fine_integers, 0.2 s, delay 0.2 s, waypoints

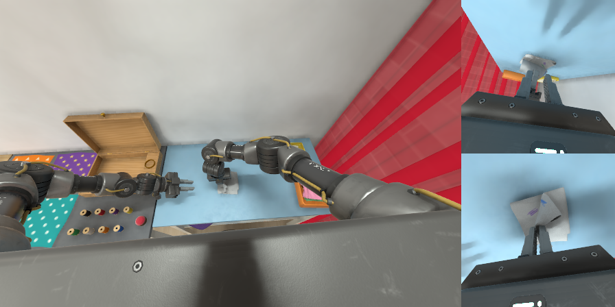R 456 7 62, 13 -15 -98, -3 -99 15, 7. L 420 168 105, 15 -76 -63, 98 19 0, 24. Base. Head -5 57. Camera 120 -5 838, 54 -5 -84, -9 -100 0
45604,719,6163,29801,-235,1982,723,42024,16753,10457,14997,18175,-7169,2382,0,0,0,-855,9953

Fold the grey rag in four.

45507,1931,3163,29610,-336,2058,431,42010,16714,10483,15013,18167,-7096,2382,1,-4,-3,-830,9956
